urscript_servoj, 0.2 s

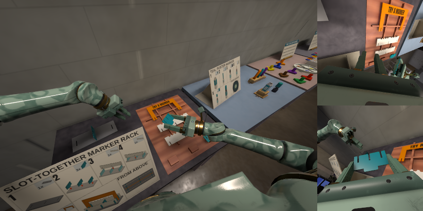R joints 5 59 -37 119 -19 12 -102, 407 -155 194, 59 80 -11, 72 -58 -39, 91. L joints 93 33 -105 92 -86 57 36, 492 54 199, 0 -52 -85, 3 -85 52, 24. Torso joints 394. Base. Camera 125 -21 628, 66 -18 -73, -26 -97 0
servoj([0.0795, 1.0379, -0.6456, 2.0784, -0.3246, 0.2167, -1.7722]) # right
rq_move(44) # right
servoj([1.6198, 0.5725, -1.8273, 1.6042, -1.5081, 0.9865, 0.6307]) # left
rq_move(198) # left
set_torso([0.394])
set_base([0.000, 0.000, 0.0000])

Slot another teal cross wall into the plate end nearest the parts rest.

servoj([0.1969, 0.9507, -0.7274, 1.9553, -0.3288, 0.3758, -1.8415]) # right
rq_move(65) # right
servoj([1.5704, 0.5059, -1.7310, 1.5405, -1.3723, 1.0336, 0.5044]) # left
set_base([0.000, 0.000, -0.0002])
